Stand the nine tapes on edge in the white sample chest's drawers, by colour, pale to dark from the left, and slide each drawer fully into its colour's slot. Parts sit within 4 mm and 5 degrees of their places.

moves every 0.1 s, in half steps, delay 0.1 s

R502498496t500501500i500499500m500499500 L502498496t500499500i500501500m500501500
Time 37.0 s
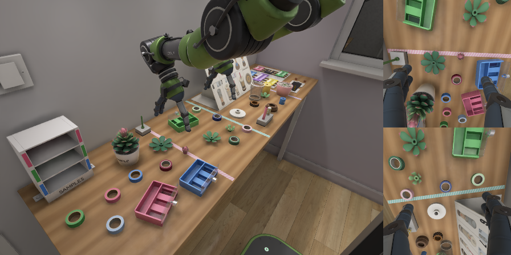C535 R540603470500600500426500567126t500425646i512574647m488574647e588517427 L491603409500600500574500433126t500575645i512426647m488426647e525518354

R497498499507500508500t500509500i500491500m500491500 L501500502508498505500t500491500i500509500m500509500
R490500506518502517500t500512500i500488500m500488500 L498500508518498510500t500488500i500512500m500512500
R490500506523504523500t500511500i500489500m500489500 L500500507524496516500t500489500i500511500m500511500
R496496498523506523500t500510499i500490499m500490499 L504496502524498516500t500489500i500511500m500511500
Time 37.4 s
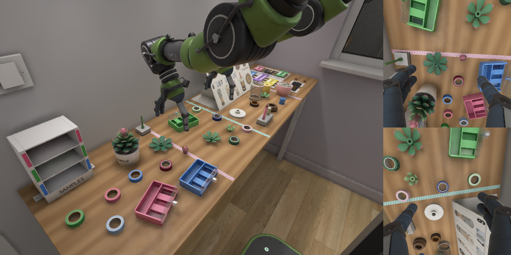C535 R539604471495600505426493567112t500435646i512564647m488564647e590520425 L490604410497600505575506434113t500566646i512436647m488436647e526520352

R507494489519506519500t500511500i500489500m500489500 L512494493522498513500t500489500i500511500m500511500
R514492480517508516500t500511500i500489500m500489500 L515494486518498510500t500489500i500511500m500511500
R517490474515514514500t500512500i500488500m500488500 L521492485519496507500t500489500i500511500m500511500
R519486463517524516500t500511500i500489500m500489500 L530490484523494507500t500489500i500511500m500511500
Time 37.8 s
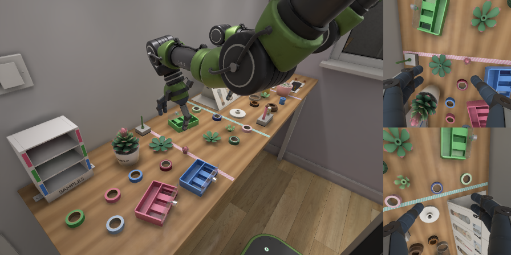C535 R540603469484597518432476569084t500449646i512550647m488550647e601531414 L492603409489598518575521437085t500552646i512450647m488450647e535531340

R521484454517532516500t500511500i500489500m500489500 L542486484529490506500t500489500i500511500m500511500
R519480451515538517500t500503500i500498500m500498500 L552484485535486504500t500489500i500511500m500511500
R517480450513542518500t500507499i500494499m500494499 L561480484538482501500t500489500i500512500m500512500
R515480451510544517500t500502500i500498500m500498500 L564478487538478498500t500488500i500512500m500512500
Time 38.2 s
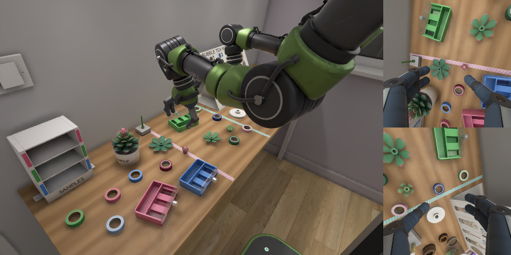C535 R542600463480594529447465577068t500457646i512542647m488542647e609537405 L498601408485593533577532445062t500540646i512461647m488461647e542537330

R514480454507546515500t500506499i500495499m500495499 L569476486535476493500t500488500i500512500m500512500
R514480454504546514500t500500501i500499500m500499500 L571476490535476488500t500498499i500502499m500502499
R513480455501546513500t500499500 L573476489533476485500t500493498i500505499m500505499
R513480455498546513500t500498500 L575476489531476481500t500498500i500501500m500501500
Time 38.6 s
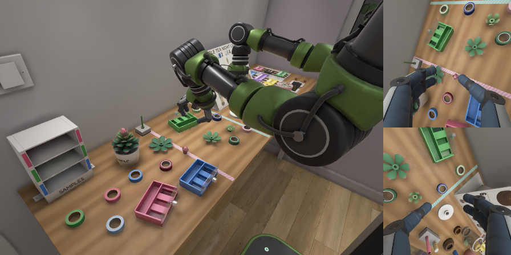C535 R545597455481590538473458586060t500461646i512538646m488538646e618541397 L510597406483586549585538464042t500530646i512471647m488471647e552542316

R513478455494546513500 L576476487529476478500t500493499i500505499m500505499
R513478455491546512500 L576474487527476475500t500491498i500507499m500507499
R513480455490546511500 L574474488526476473500t500499500i500501500m500501500
R513480455489546509500 L574474490522476470500t500497500i500503500m500503500
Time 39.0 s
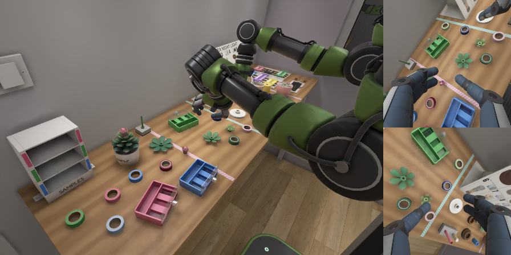C535 R547593447486591540503460592062t500460645i512539646m488539646e625543391 L524592405486578561594529485028t500522644i512477646m488477646e562544301

R512480458486544508500 L574476490521478469500t500503502i500498501m500498501
R512480458484544508500 L574476490518478468500t500497500i500502500m500502500
R511480461484544508500 L573476489516480465500t500502501i500500501m500500501
R513480459481544507500 L573474489513480464500
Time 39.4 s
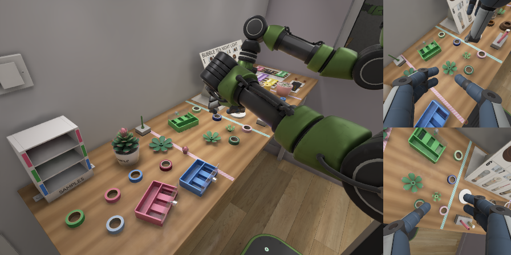C535 R549590440492593535529468590062t500460645i512539646m488539646e629544388 L536588403491573567599512500028t500522645i512477646m488477646e568544291

R514482461481544507500 L571476490512480462500
R512482462478544506500 L571476490510482463500
R510482463477542505500 L569476491508482460500
R510482463476542503500 L569476491508484460500
